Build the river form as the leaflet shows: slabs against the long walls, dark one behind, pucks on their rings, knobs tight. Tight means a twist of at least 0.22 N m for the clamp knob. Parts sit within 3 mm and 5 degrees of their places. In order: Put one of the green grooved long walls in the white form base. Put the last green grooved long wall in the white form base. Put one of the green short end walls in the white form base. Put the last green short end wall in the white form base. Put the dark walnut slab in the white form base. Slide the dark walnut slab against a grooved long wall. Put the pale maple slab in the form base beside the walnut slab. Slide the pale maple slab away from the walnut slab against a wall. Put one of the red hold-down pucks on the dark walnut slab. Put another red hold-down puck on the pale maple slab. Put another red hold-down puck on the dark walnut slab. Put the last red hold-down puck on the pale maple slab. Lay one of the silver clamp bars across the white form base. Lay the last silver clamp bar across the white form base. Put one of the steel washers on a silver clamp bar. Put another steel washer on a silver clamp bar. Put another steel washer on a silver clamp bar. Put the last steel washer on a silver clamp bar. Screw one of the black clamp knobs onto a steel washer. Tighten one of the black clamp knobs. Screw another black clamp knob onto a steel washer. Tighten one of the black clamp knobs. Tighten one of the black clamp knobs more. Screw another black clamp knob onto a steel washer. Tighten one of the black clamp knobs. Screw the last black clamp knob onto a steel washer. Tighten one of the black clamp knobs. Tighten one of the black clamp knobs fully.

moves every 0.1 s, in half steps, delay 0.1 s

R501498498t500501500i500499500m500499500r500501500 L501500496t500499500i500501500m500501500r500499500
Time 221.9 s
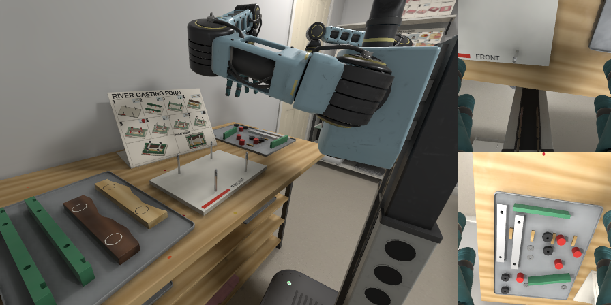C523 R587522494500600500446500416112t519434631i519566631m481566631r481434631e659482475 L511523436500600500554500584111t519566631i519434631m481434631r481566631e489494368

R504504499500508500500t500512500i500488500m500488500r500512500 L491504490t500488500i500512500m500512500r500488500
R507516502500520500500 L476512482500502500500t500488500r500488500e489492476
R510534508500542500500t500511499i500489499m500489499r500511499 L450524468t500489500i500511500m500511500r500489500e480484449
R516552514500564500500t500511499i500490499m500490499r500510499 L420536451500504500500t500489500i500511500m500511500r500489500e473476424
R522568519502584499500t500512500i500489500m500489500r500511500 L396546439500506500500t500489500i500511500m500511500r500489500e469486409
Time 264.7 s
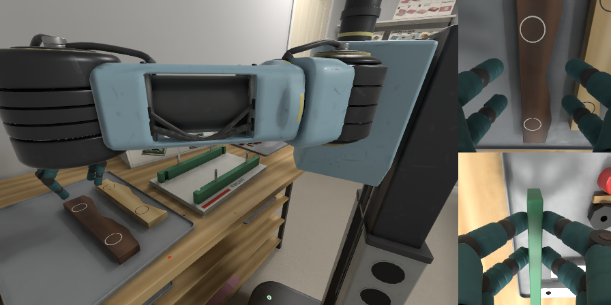C523 R560576493500600500426500567005t519490630i519511630m481511631r481490630e630500468 L413569353500600500558500581051t519533631i519466631m481466631r481534631e465512296

R499496496
R489490489500494500500
R470482475500488500500
R442470456500476500500
R419458437500468500500
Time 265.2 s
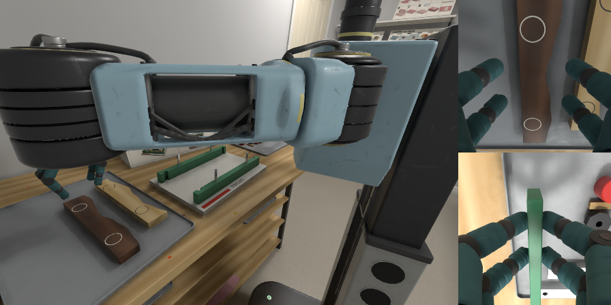C523 R556573490500600500423500563005t519490630i519511630m481511631r481490630e628501470 L413569353500600500558500581051t519533631i519466631m481466631r481534631e465512296

R401448425500460500500
R392444417500458500500
R390446416498456501500
R392450415499456502500
R403462425499460502500
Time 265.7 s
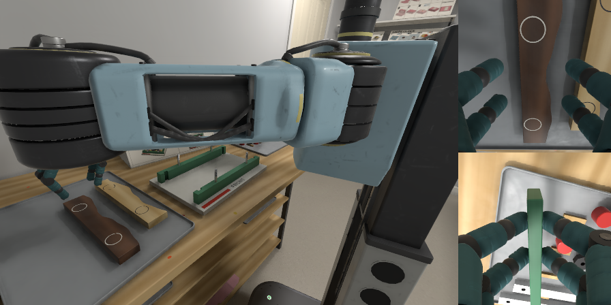C523 R535563475500600500408500539005t519490630i519511630m481511631r481490630e612508482 L413569353500600500558500581051t519533631i519466631m481466631r481534631e465512296

R418474433499466502500
R428486433499468502500e401526531
R431492423499466502500e396524522
R431496405501460502500e382522518
R428498387501456502500
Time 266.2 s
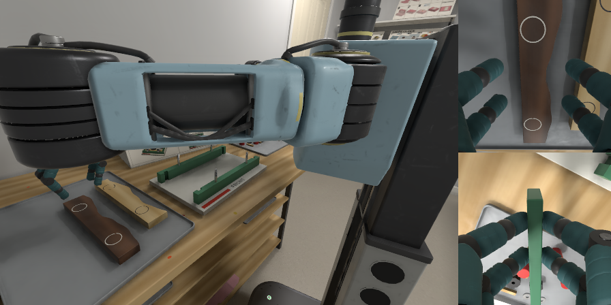C523 R520560461500600499401500516005t519490630i519511630m481511631r481490630e591514489 L413569353500600500558500581051t519533631i519466631m481466631r481534631e465512296

R426500375501452502500
R427498369499452502500
R430498366499450502500
R432498365499450502500
R432498365499450502500
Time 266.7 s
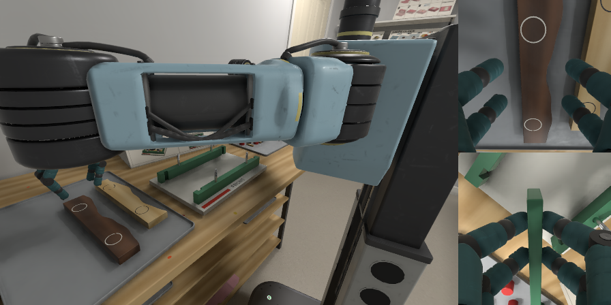C523 R505560435499600499402499483005t519490630i519511630m481511631r481490630e561519486 L413569353500600500558500581051t519533631i519466631m481466631r481534631e465512295

R430500366499450502500e362504436
R430500366499450502500
R430500366499450504500t500526484m500458463r500541466
R431498368499450504500
R431498368499450504500
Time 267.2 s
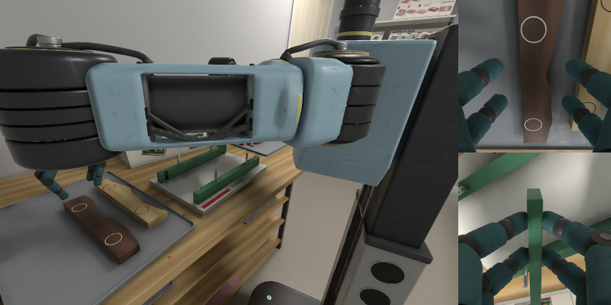C523 R492560412499600499411499454005t519490630i519511630m481511630r481490630e539519474 L413569353500600501558500581051t519533631i519466631m481466631r481534631e465512295

R431498368499450502500
R431500370499450502500
R438504380499454504500
R447510396497460505500
R462532428497472505500
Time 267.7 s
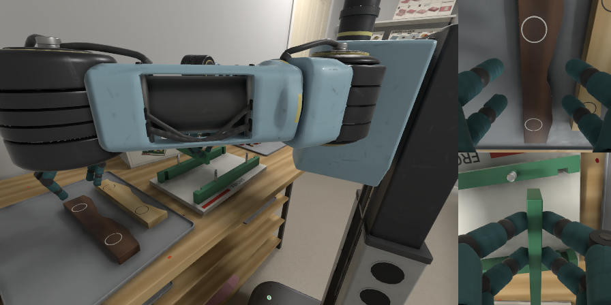C523 R478560386499600499432499427005t519490630i519511630m481511630r481490630e521518452 L413569352500600501558499581051t519533631i519466631m481466631r481534631e465512295

R478554456
R491566482499492502500
R496562495
R501544502e502514499
hold
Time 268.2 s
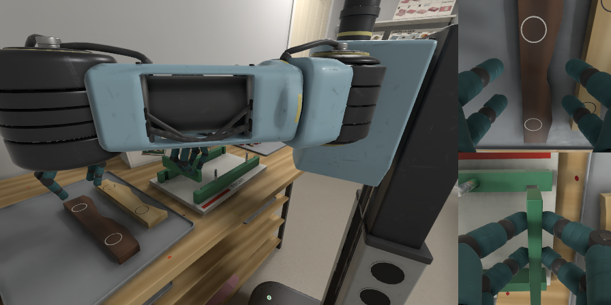C523 R474571378498600498440498420005t519490630i519511630m481511630r481490630e517522443 L413569353500600501558499581051t519533631i519466631m481466631r481534631e465512296

hold
hold
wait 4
R503498503
hold
hold
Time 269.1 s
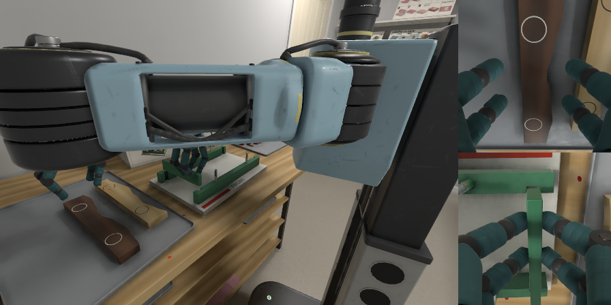C523 R474573379498600498439497420005t519490630i519511630m481511630r481490630e517522443 L413569352500600501558499581051t519533631i519466631m481466631r481534631e465512295

hold
R502506501
R502514501
R503518503501502502500
R503518503
R502516501
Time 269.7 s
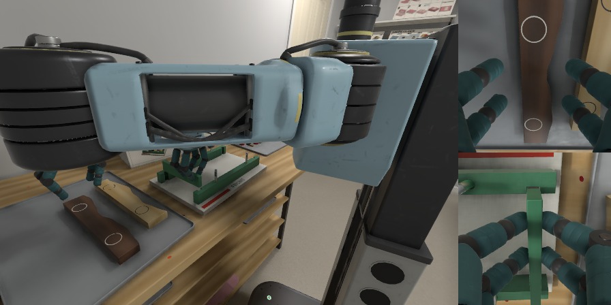C523 R474575379498600498439497421005t519490630i519511630m481511630r481490630e518523444 L413569352500600501558499581051t519533631i519466631m481466631r481534631e465512295

R502514501
hold
hold
R502500501
hold
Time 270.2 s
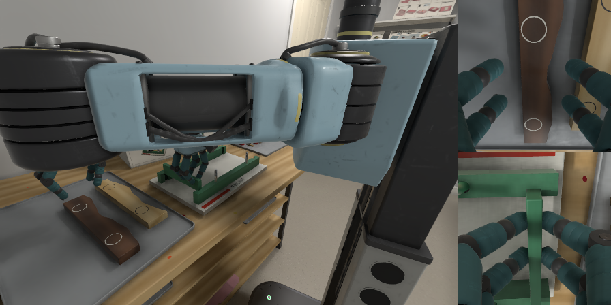C523 R474577379497600498439497421005t519490630i519511630m481511630r481490630e518524444 L413569352500600501558499581051t519533631i519466631m481466631r481534631e465512295

hold
R502510501
R502522501
R502532501
R502534501
R502530499
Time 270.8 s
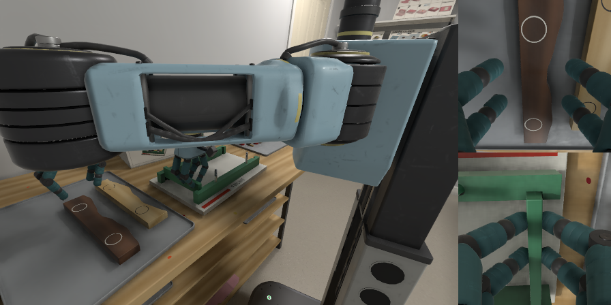C523 R474581379498600498439497421005t519490630i519511630m481511630r481490630e518526443 L413569352500600501558499581051t519533631i519466631m481466631r481534631e465512295

R502524501
hold
hold
Rt500526485i500458463m500458462
hold
hold
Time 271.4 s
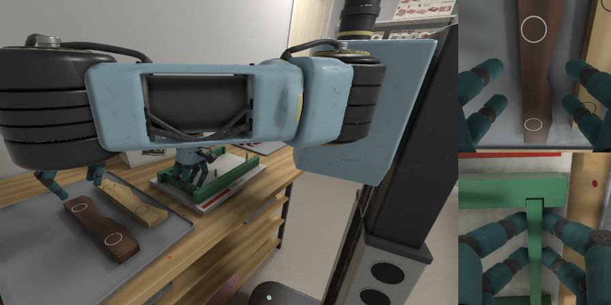C523 R474584379497600498439497421006t519489630i519511630m481511630r481489630e519527443 L413569352500600501558499581051t519533631i519466631m481466631r481534631e465512295

Rt500514494i500475485m500474485r500524486
Rt500500499i500501500m500501500r500501500
Rt500498500i500502500m500502500r500498500
Rt500496500i500504500m500504500r500496500
Rt500492501i500507500m500507500r500492500
Rt500492501i500508500m500508500r500491500
R504500499i500506500m500506500r500494500
Rt500498500i500503500m500503500
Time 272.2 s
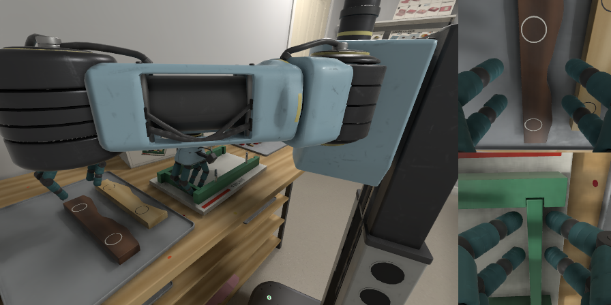C523 R474585379497600498439497421023t519480631i519519631m481520631r481480631e519528443 L413569352500600501558499581051t519533631i519466631m481466631r481534631e465512295

R504494499
R502486501
R502480501
R502476501
R502468501
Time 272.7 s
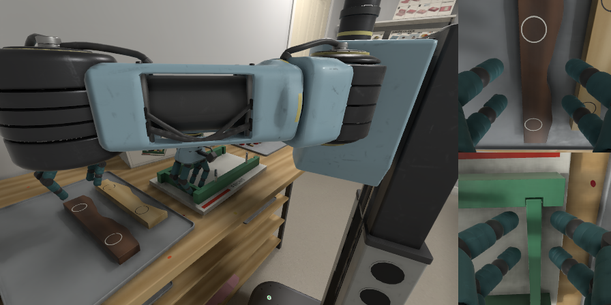C523 R474583379497600498439497421026t519479631i519521631m481521631r481479631e518527443 L413569352500600501558499581051t519533631i519466631m481466631r481534631e465512295

R502456501
R503436503
R504414505
R508412521500506500500
R510430545500512500500e511466539
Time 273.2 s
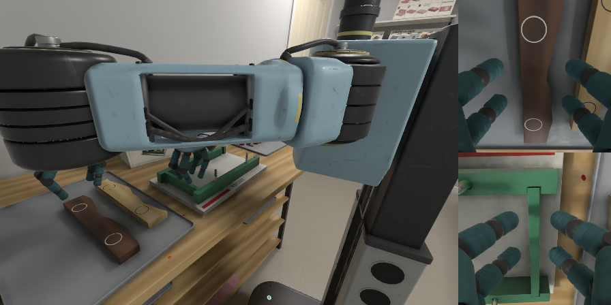C523 R474572379497600498439497421026t519479631i519521631m481521631r481479631e518522444 L413569352500600501558499581051t519533631i519466631m481466631r481534631e465512295

R518456580499522498500
R522478612499530498500
R527492636499536498500
R528498648501540498500
R529500652501542498500
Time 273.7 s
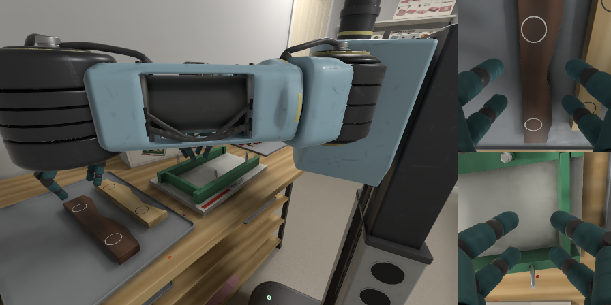C523 R477564397497600498426496433026t519479631i519521631m481521631r481479631e526520461 L413569353500600501558499581051t519533631i519466631m481466631r481534631e465512295

R531500653501542496500
R531502653501542496500e590494585
R529500654501542498500e591496575
R529502654501542498500e593490568
R529500654501542498500
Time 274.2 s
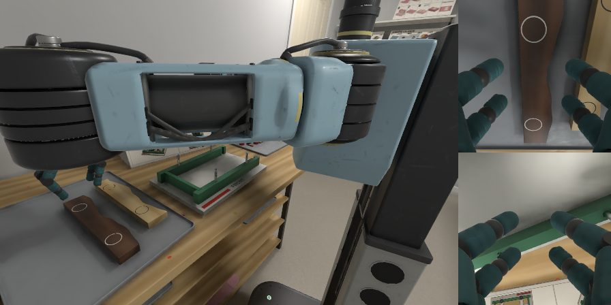C523 R482564427498600498410497456026t519479631i519521631m481521631r481479631e544520478 L413569352500600501558499581051t519533631i519466631m481466631r481534631e465512295

R531500653501542498500
R531498653501542498500
R531500651501542498500
R529502652501542498500
R529506652502542499500
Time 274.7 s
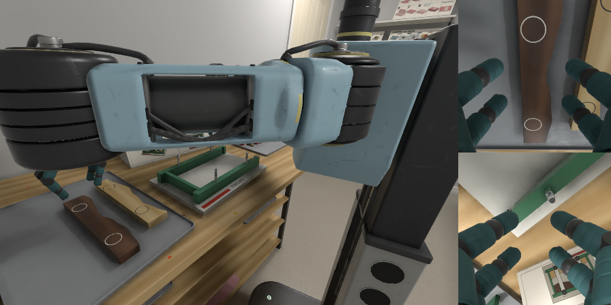C523 R488564457499600499401499483026t519479631i519521631m481521631r481479631e561518486 L413569353500600501558499581051t519533631i519466631m481466631r481534631e465512295

R529510652502542499500
R531516651502542499500
R530522649502542499500e533494508
R528524650502542499500
R528526648502540499500
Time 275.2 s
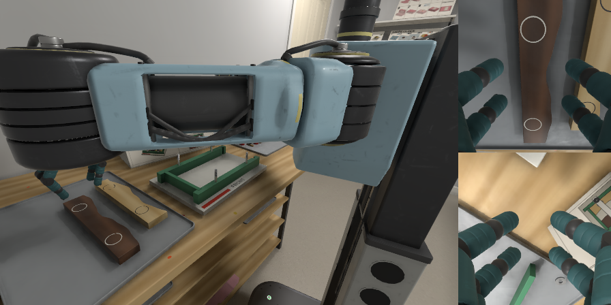C523 R493567487499600499401499512026t519479631i519521631m481521631r481479631e571517488 L413569353500600501558499581051t519533631i519466631m481466631r481534631e465512295

R528526648502540499500
R527526646504540499500
R526524632504536499500
R521518606504530499500
R515512571502520499500
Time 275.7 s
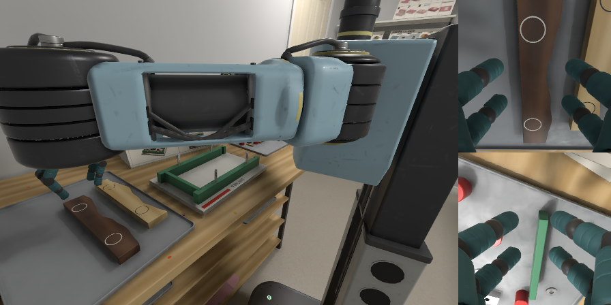C523 R498572516500600499407501538026t519479631i519521631m481521631r481479631e569518488 L413569353500600501558500581051t519533631i519466631m481466631r481534631e465512295

R508506537
hold
hold
hold
hold
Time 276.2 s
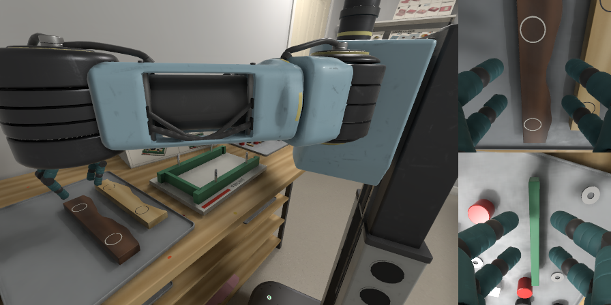C523 R499574523500600499410500544026t519479631i519521631m481521631r481479631e568518488 L413569353500600501558500581051t519533631i519466631m481466631r481534631e465512295

hold
hold
R500498494
hold
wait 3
R501516498
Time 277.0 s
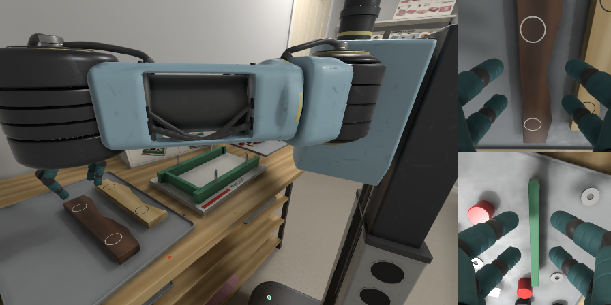C523 R499574523500600499410500544026t519479631i519521631m481521631r481479631e568519488 L413569353500600500558500581051t519533631i519466631m481466631r481534631e465512295

R501534498
R501556498
R501566498502500501500
R501560498
R501544496t500504500i500496500m500495500r500504500
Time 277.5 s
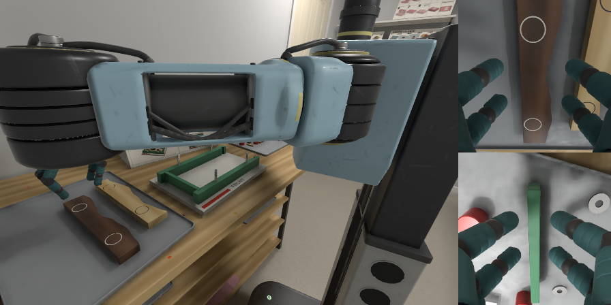C523 R499582523500600500410500544026t519479631i519521631m481521631r481479631e567521487 L413569353500600500558500581051t519533631i519466631m481466631r481534631e465512295

R501526496
Rt500504500i500496500
Rt500504500i500496500m500495500r500504500
Rt500504500i500496500r500504500
R504500499t500504500i500496500m500495500r500504500
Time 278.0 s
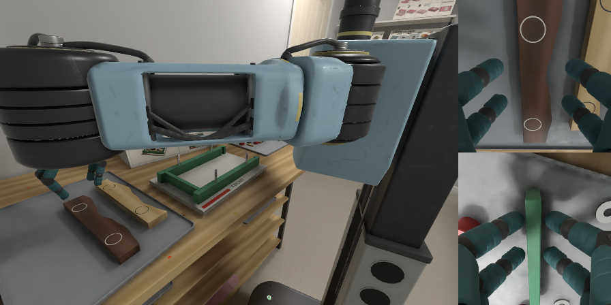C523 R499587522500600500410500544014t519485631i519516631m481515631r481484631e567523487 L413569353500600500558500581051t519533631i519466631m481466631r481534631e465512295

Rt500504500i500496500m500495500r500504500
Rt500504500i500496500m500495500r500504500
R501498498t500499500i500501500m500501500r500501500
R501492498t500511495i500482492m500482491r500517492e496494499
R501482498t500523487i500466478m500465477r500533479e496490501
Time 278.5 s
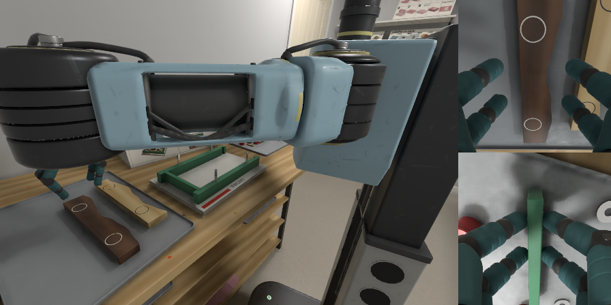C523 R499587522500600500410500544008t519488631i519512631m481512631r481488631e567523487 L413569353500600501558500581051t519533631i519466631m481466631r481534631e465512295

R501462498t500530480i500457465m500456464r500542466e497484503
R501446498e501482502
R501438498i500459466m500458465e497476505
R502444499e496484501 Le497496503
R502460499e492486502
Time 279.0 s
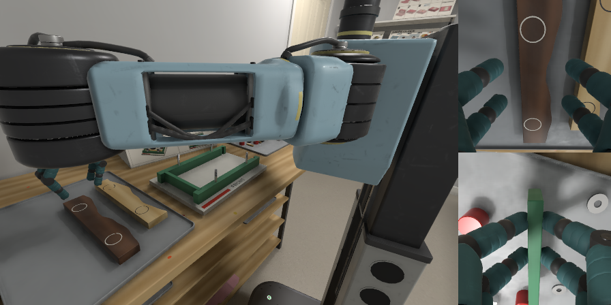C523 R499578522500600501410499544005t519490629i519511630m481510630r481489630e568519488 L413569353500600500558500581051t519533631i519466631m481466631r481534631e465512295

hold
hold
hold
hold
R505492482500494500500
R510486462500484500500
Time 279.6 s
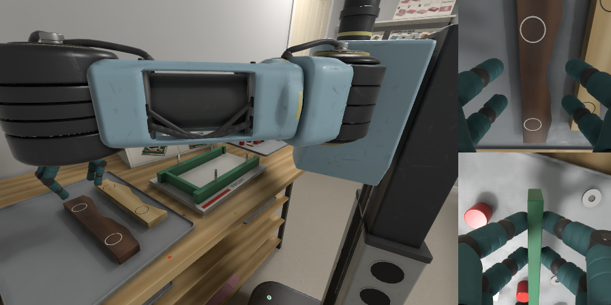C523 R499575523500600500410500544005t519490629i519511630m481510630r481489630e568518488 L413569353500600500558500581051t519533631i519466631m481466631r481534631e465511295

R518474431500470500500
R523466402500456500500
R528458381498446501500
R531454369498440501500
R532454367498438501500
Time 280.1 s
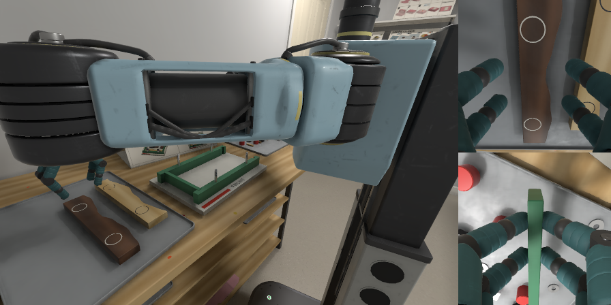C523 R502570507499600501402499521005t519490629i519511630m481510630r481489630e579516489 L413569353500600500558500581051t519533631i519466631m481466631r481534631e465511295

R532454367498438501500
R532458365498438499500
R533460364498436499500
R532470361498436499500t500528482m500458464r500541466
R534478360500434500500
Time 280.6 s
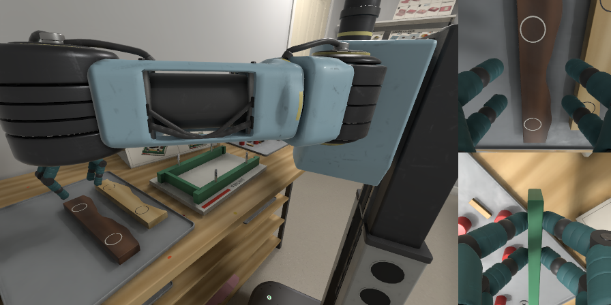C523 R508562481499600500402499479005t519490629i519511630m481510630r481489630e585515489 L413569353500600500558500581051t519533631i519466631m481466631r481534631e465511296

R534488358498434501500
R534494358500434500500e482498503
R534498358498434501500
R533500362498436501500
R530506376498442499500
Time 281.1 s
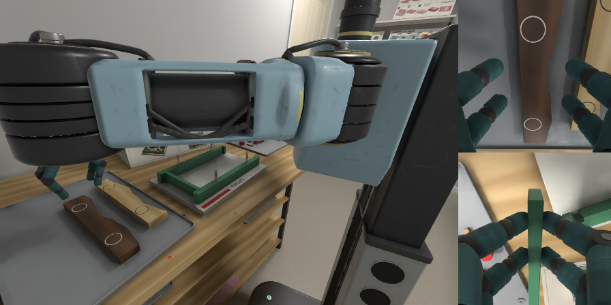C523 R514560456498600501418498442005t519490629i519511630m481510630r481489630e583514489 L413569353500600500558500581051t519533631i519466631m481466631r481534631e465511296

R525514396499452498500
R518536429499466498500
R511556458498480501500
R507564479
R504558491
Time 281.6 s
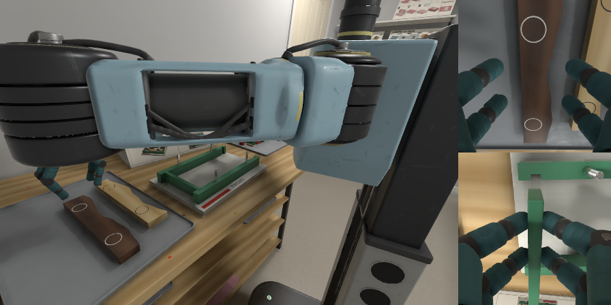C523 R518564437498600500439499420005t519490629i519511630m481510630r481489630e575517489 L413569353500600501558499581051t519533631i519466631m481466631r481534631e465511296

R503538497
R502520499
hold
hold
hold
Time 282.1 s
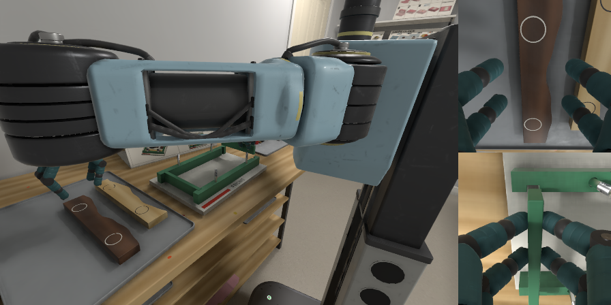C523 R518572437498600499441498420005t519490629i519511630m481510630r481489630e576520489 L413569353500600501558500581051t519533631i519466631m481466631r481534631e465511296

Rt500527483
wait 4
R502506501
R502514501
R502520501
R502520499
R502516499
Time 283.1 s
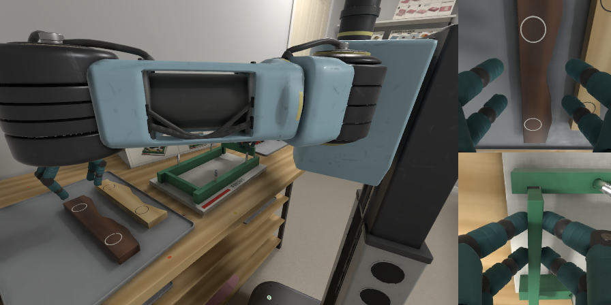C523 R518575437498600499441498420005t519490629i519511630m481510630r481489630e576521489 L413569353500600501558500581051t519533631i519466631m481466631r481534631e465511296

R502514499
hold
hold
hold
hold
R502510499501500502500
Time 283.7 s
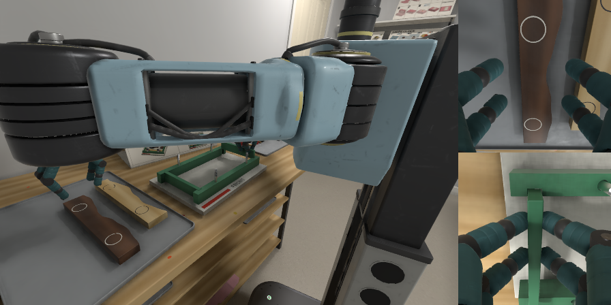C523 R518577437498600499441498420005t519490629i519511630m481510630r481489630e576522488 L413569353500600501558500581051t519533631i519466631m481466631r481534631e465511296

R502522499
R502532499
R502536499
R502532499
R502524499
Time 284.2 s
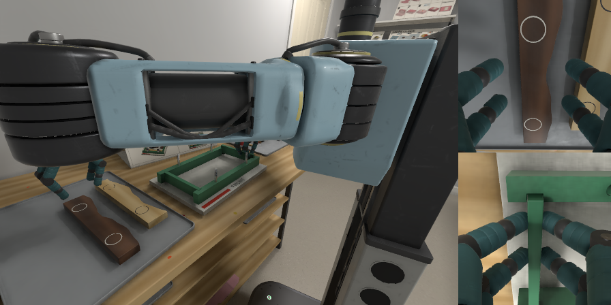C523 R518583437497600499441498420005t519490629i519511630m481510630r481489630e577524488 L413569353500600501558500581051t519533631i519466631m481466631r481534631e465511296

R502514499
R502506499
hold
hold
Rt500521489i500466476m500465475r500534476 L511514493t500504500i500497500m500497500r500503500
R502500499t500507497i500487494m500487494r500513494 L520532488
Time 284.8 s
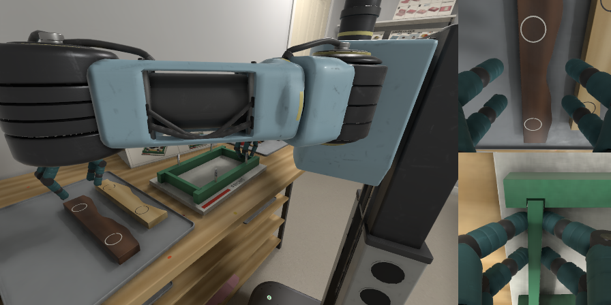C523 R518584437497600499441498420005t519490629i519511630m481510630r481489630e577524488 L413569353500600501558499581051t519533631i519466631m481466631r481534631e465511295

R502488499t500499500i500501500m500501500r500499500 L532556479
R502470499t500497500i500503500m500503500r500497500 L541574474498500501500
R501440498t500496500i500505500m500504500r500495500 L544582471
R502416499t500492501i500507500m500509500r500492500 L543582474
R504406505m500508500e497462505 L530566481
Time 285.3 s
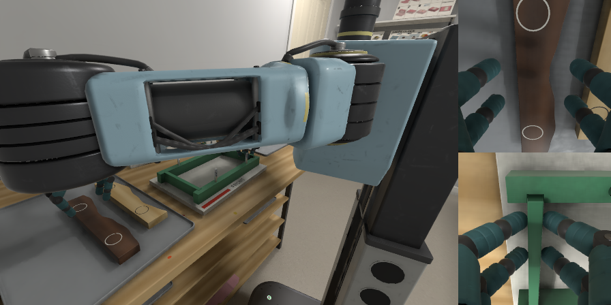C523 R518579437497600499441497420014t519485630i519516630m481514631r481485630e577522488 L419581349500600500558501581057t519537631i519464631m481464631r481537631e467516289

R503408518500502500500t500493501i500506501m500507500r500494501 L518548491t500495500i500505500m500505500r500495500
R502432547500506500500t500491500i500510500m500509500r500491500 L507528496
R501458581499510498500t500492500i500508500r500492500 L504514499t500495500r500495500
R502482613501516498500i500506500 Lt500495500i500505500m500505500r500495500
R501492634501518498500 Lt500495500i500505500m500505500r500495500
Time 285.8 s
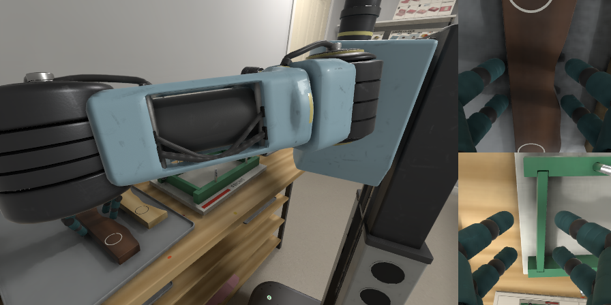C523 R518565445497600499438497422038t519473631i519527631m481527631r481473631e584516489 L422590347500600500558500581048t519532631i519468631m481468631r481532631e468518288

R503500646501520498500 Lt500495500r500495500
R502504651501520498500 Lt500496500i500499500m500499500r500501500
R502510651501520498500 Lt500496500i500499500m500499500r500501500
R504516650502520499500 Lt500496500
R503522648502520499500 Lt500496500
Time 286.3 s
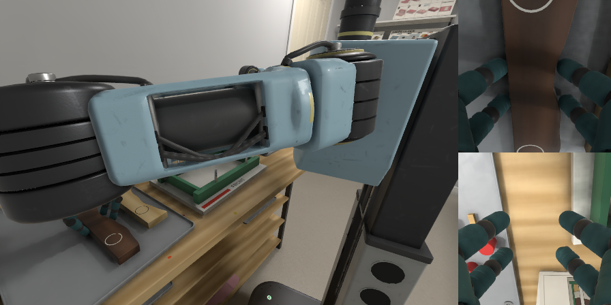C523 R518565473499600498428498430040t519472631i519528631m481528631r481471631e594513488 L422590347500600500558500581039t519525631i519470631m481470631r481531631e468518288

R503524648504520499500 Lt500496500
R503526648504520499500 L499492498t500489497i500519496m500519496r500481496
R502526643504520499500 L499482498t500477490i500538485m500538485r500462485
R501522618504516499500 L499462498t500469483i500549472m500549472r500452473
R501516589504514499500 L502446499
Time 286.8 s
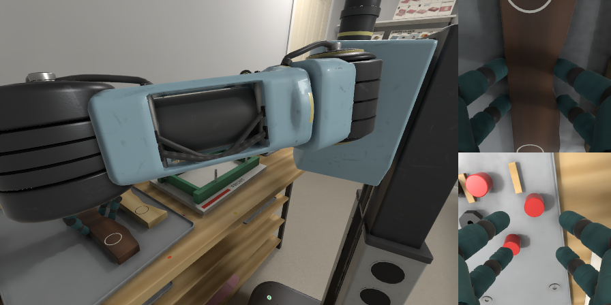C523 R518570500500600499420499440040t519472631i519528631m481528631r481471631e594514488 L422589347500600500558500581033t519521630i519472631m481472631r481528631e468518288

R502508553 L504438499
L504442499
L503460497
hold
hold
